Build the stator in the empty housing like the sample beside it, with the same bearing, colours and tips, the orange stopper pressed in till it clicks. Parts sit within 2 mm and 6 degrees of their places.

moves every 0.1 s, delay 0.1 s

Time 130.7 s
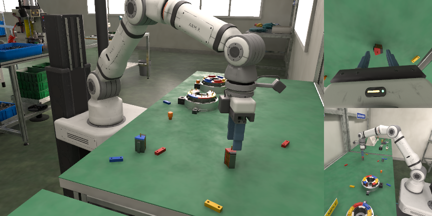C521 R542586399500600499499499400047e484507468

R500503500
R500508500
R501514500
R501516501
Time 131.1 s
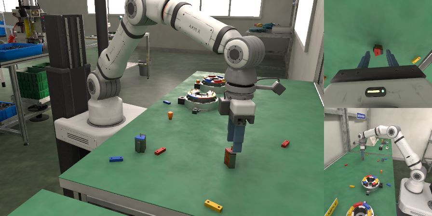C521 R542588399500600499499499400047e484507468

R500515501
R500512500
R499508500
R500504500500499500460
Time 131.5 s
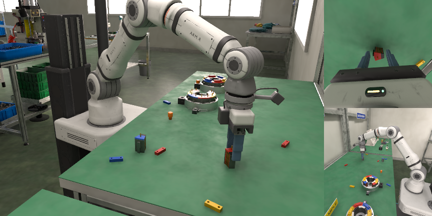C521 R543594399500600499499499400047e485509467

R500501500500499500460
R500500500500500500460
R500500500500500500460
hold
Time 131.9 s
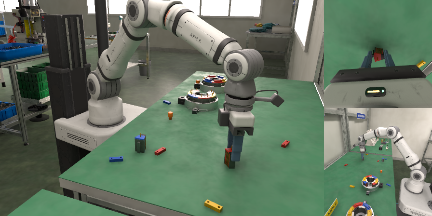C521 R543594399500600499499499400034e485509467

hold
R499498500
R499495502
R500488506
R500475518500501500500
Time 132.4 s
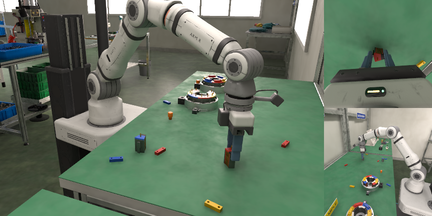C521 R542593400500600499500499400033e484508468

R500462532
R498457549500502500500
R498461560500502500500
R498474566501502500500
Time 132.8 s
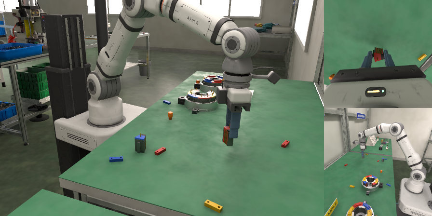C521 R543581411500600499498499400033e480500477

R498486568501502500500
R499495569501502500500
R499498570500502500500
R498500569500502500500
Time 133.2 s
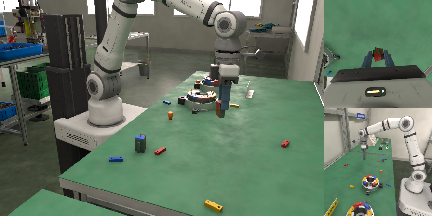C521 R543574439501600499495499400033e472490494

R498500569501502500500
R498500569501502500500
R498499569501502501500
R498499569501502501500
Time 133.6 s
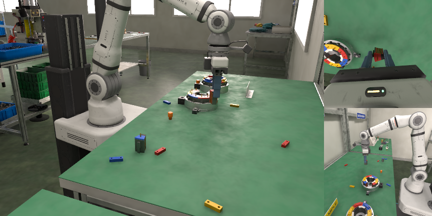C521 R543574470501600499492499400033e463484509

R499500569501502500500
R499500569500502500500
R499500568500503500500
R499500566
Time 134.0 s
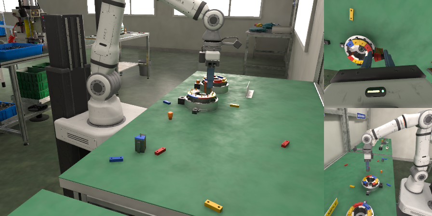C521 R542574498500600499489499401033e457482517

R499501561501502500500
R499504547
R499510532501501500500
R500520516
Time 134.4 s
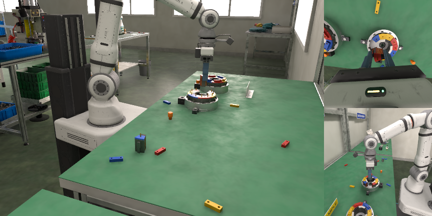C521 R542575520500600499486499401033e457482520

R500526507
R500522501
R500513500
R500505500
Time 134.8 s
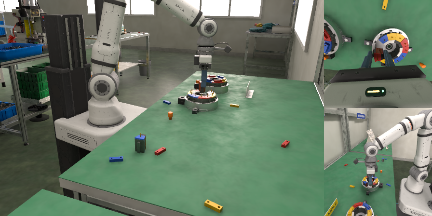C521 R542584523500600500486500401033e461483521

hold
hold
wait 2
R499500500
R498502500
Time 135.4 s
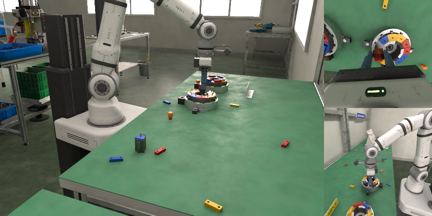C521 R543585523500600500486500401033e461483521

R498504500
R499504500
R500504500
R500505500
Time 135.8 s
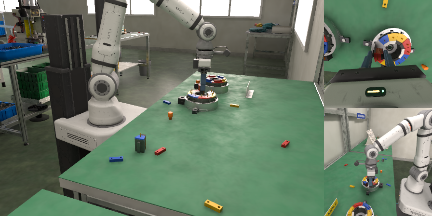C521 R542587523500600500486500401033e461483521

R500505500
R500505500
R500505500
R500505500
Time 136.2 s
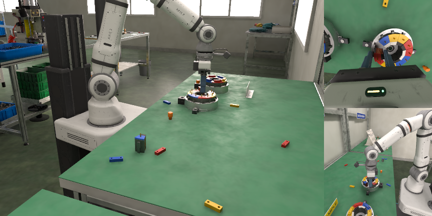C521 R542589523500600500486500401033e463483521

R500505500
R500504500
R500504500
R499503500
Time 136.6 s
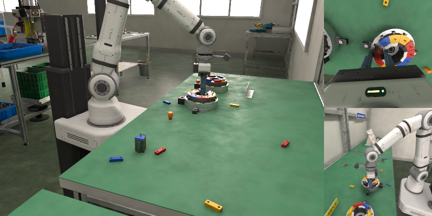C521 R542591523500600500486500401033e464484521

R499502500
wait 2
R500500500500500500510
R500500500500500500507
hold
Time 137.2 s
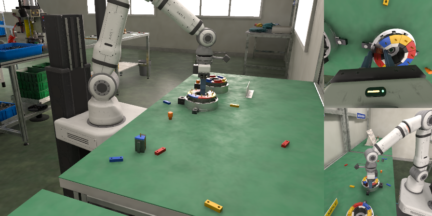C521 R542592523500600500486500401033e464484521

hold
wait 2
R500498500
R500496500
R500490500
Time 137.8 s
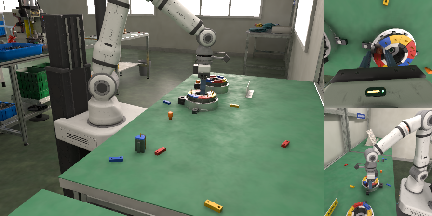C521 R542592523500600500486500401040e464484521

R500482500
R498477497500502500500
R495477491500504500500
R489483479500510500500
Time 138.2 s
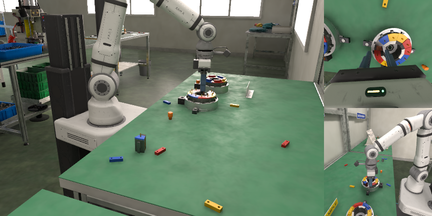C521 R542585522500600500484500401040e459483520

R482491465500517500500
R474496453500523500476
R470499445500527500500
R468500441500529500500
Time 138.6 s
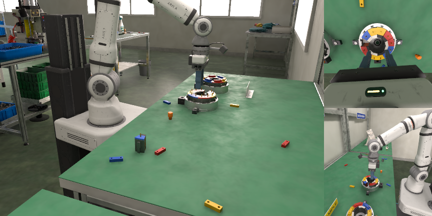C521 R533581507501600500460501408040e449481518

R467500440499530501500
R467499439499530501500
R467500439499530501500
R467500439499530500500
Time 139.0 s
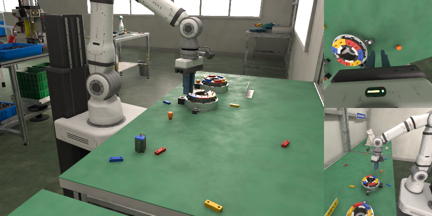C521 R519581483501600501426501433016e444481517

R467500439499530500500
R467501439499530500500
R467502439499530501500
R467503439499530501500
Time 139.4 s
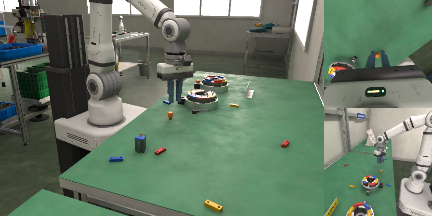C521 R505581459501600500405501469016e445481514

R467505439499530501500
R468507439499530501500
R469508440499529501500
R471508446499526500500
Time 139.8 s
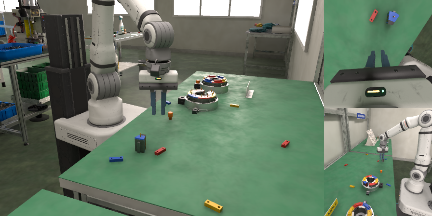C521 R492583435500600500401500511016e449482503

R476508456499522500500
R484506470499515500500
R492503484499508501500
R498501493
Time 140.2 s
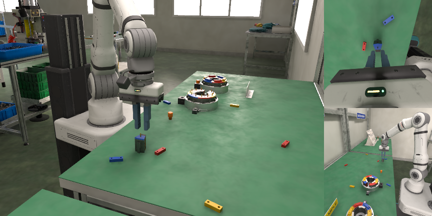C521 R483586419501600500407501537016e450484495

hold
R500500499500500500500
hold
hold
R500503500
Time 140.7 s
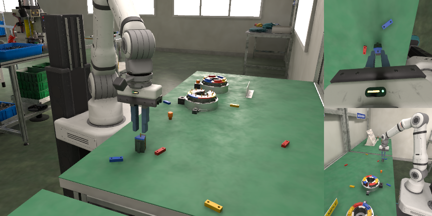C521 R482586418500600499408500538016e450485494

R500507500
R500509500500501500500
R500509500
R500507501
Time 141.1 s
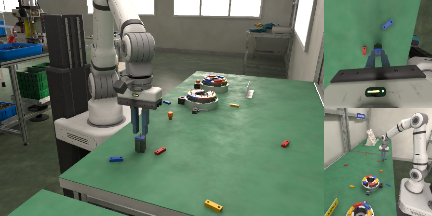C521 R482588418500600499408500539016e451485493

R500505500500500500484
hold
R500500500
hold
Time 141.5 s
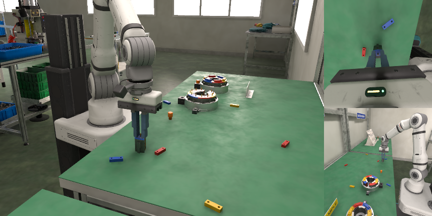C521 R482590418500600499408500539004e451485492

hold
R500497500
R500493500
R500484501500499500500
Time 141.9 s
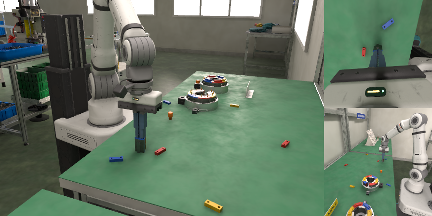C521 R482590418500600499408500539002e451485493

R502476503500497500500
R507469512500491500500
R514467522500483500500
R522468537500472500500
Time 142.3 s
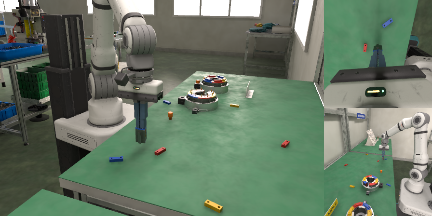C521 R484580421500600499405500531002e449483500

R529472548500463500500
R533481556501457500500
R534490558501454500500
R535496559501454499500
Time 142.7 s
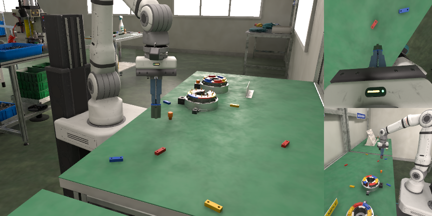C521 R496570441500600499402500479002e444481513

R535498559501454499500
R535500559501454500500
R535501559501453500500
R535500560501454500500
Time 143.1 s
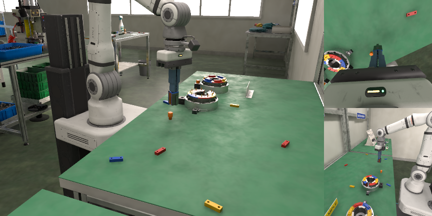C521 R511570464500600499435499424002e441481518

R535500560501454500500
R536500560501454500500
R536501559501453499500
R536500559501453499500
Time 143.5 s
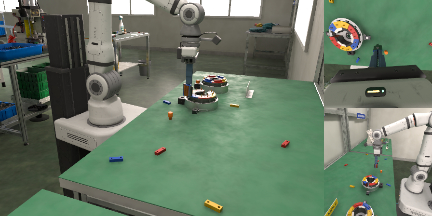C521 R526570488500600499495499400002e444481518

R536500559501454500500
R535500558500455500500
R533502555501458500500
R526506544501466499500
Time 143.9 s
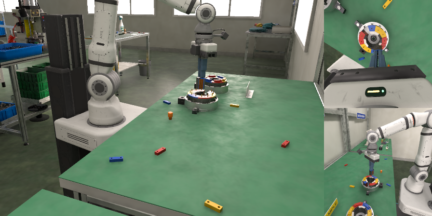C521 R540569512500600499556499417002e454482519

R520512532501475499500
R511520518500486500500
R505525508500494500500
R501522502
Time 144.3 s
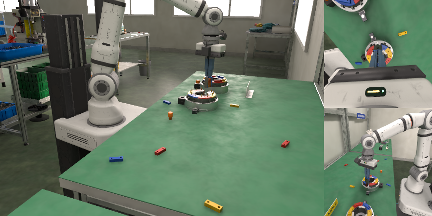C521 R548575523500600500578499438002e462483521

R499513500
R500506500
hold
hold
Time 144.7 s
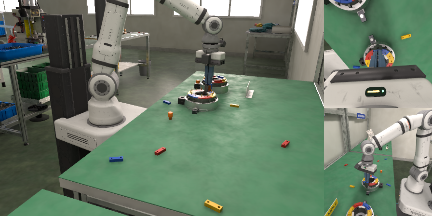C521 R548581523501600500578499438002e463484521

hold
R499499500
R498499498
R497499496
R497500495
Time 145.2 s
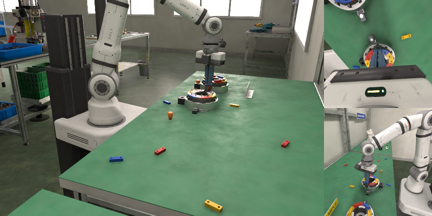C521 R547581523501600500578499438002e463483520

R497501496501500500500
R498503498
R499504499
R500505500
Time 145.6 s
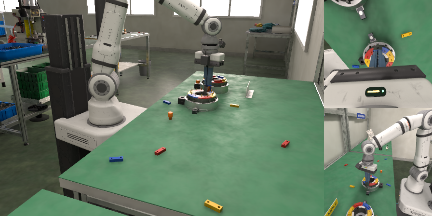C521 R546582521501600501578500438002e462483520

R500505500
R499505500
R499505500
R500504500
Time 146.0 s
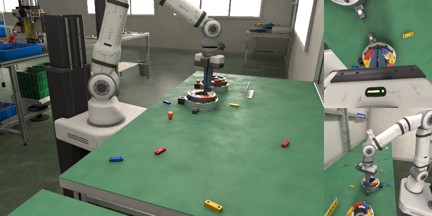C521 R546584521501600501578500438002e463484520

R500504500
R500505500
R500505500
R500505500
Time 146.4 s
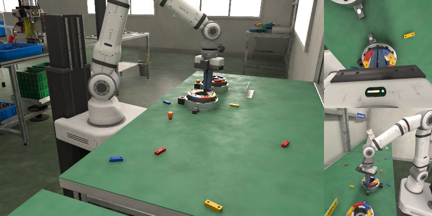C521 R546586521501600501578500438002e464484520

R500504500
hold
R500501500
hold
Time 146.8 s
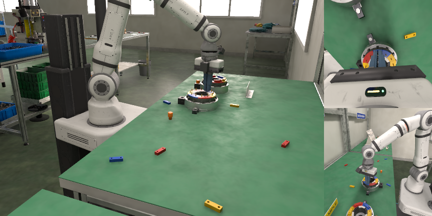C521 R547588521501600501578500438002e465484520

hold
R500500500500500500510
R500500500500500500507
hold
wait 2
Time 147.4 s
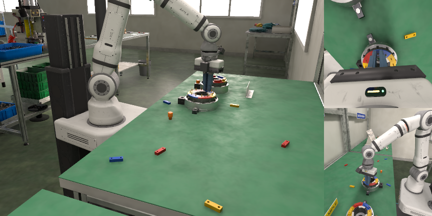C521 R547588521501600501578500438008e465484520

R500497500
R499493500
R498487497
R496483492
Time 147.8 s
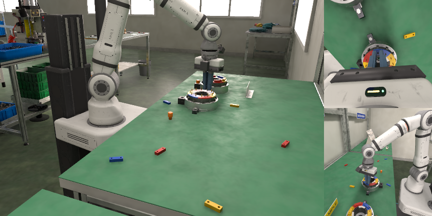C521 R546586521501600501578500438008e465484520

R492485480500501500500
R486491467500501500516
R479497453
R474499444
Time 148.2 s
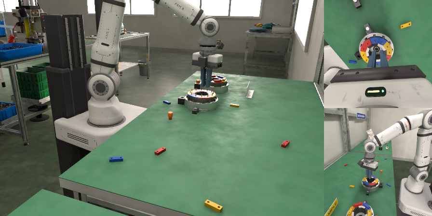C521 R541581509501600501578500437020e457482518

R472499439
R472500437
R472500437499501501500
R472500437
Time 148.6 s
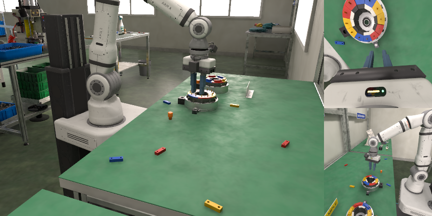C521 R529581484501600501578500437024e451481515

R471500437
R471500437
R472500437499501500500
R473500436
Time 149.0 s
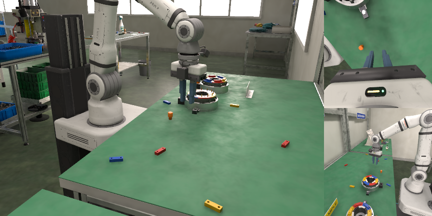C521 R516581459501600501577500436024e451482510

R472501436
R472503436
R472512437
R473521440499501501500
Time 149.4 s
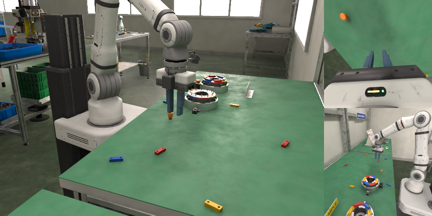C521 R504583434501600501577499436024e454484500

R477529448
R482531459
R489525474
R495515488
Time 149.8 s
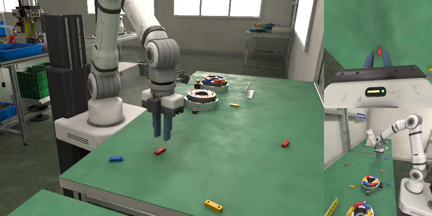C521 R496594417500600501576500435024e458488486

R499506497
hold
R500500499
hold
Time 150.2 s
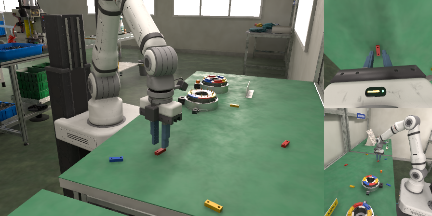C521 R496595416500600500576500435024e458489485

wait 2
R500504500
R500508500
R500512500
R500512501
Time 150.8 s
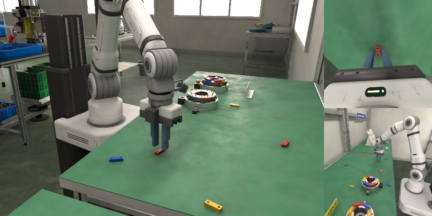C521 R496598416500600500576500435024e459489484

R500509501
R500504500500500500476
R500501500
hold
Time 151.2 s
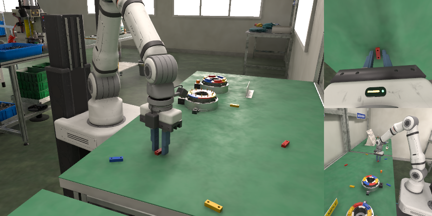C521 R496601416500600500576500435024e459490483

R500500500
hold
hold
R500499500
R501495502
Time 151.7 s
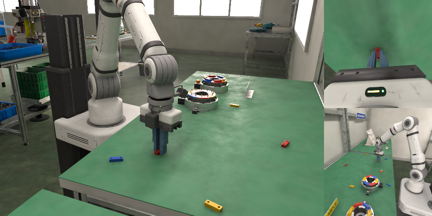C521 R496601416500600500576500435011e459490483

R503489506500502500500
R508476517500505500500
R514464529500507500500
R521458542500510500500
